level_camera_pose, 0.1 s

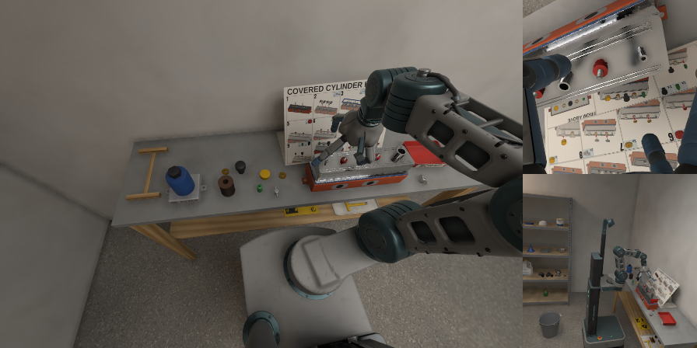R 273 493 415, 9 96 26, -49 -18 85, 114, tips 0 -65 157, 124 0 138, 0 69 158, -124 0 138. Base. Head -10 58. Camera 697, 0 85 53, 100 0 0
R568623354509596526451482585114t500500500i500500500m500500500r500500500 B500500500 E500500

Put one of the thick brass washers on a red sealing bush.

R563627354510593535473469591094t500512500m500489500
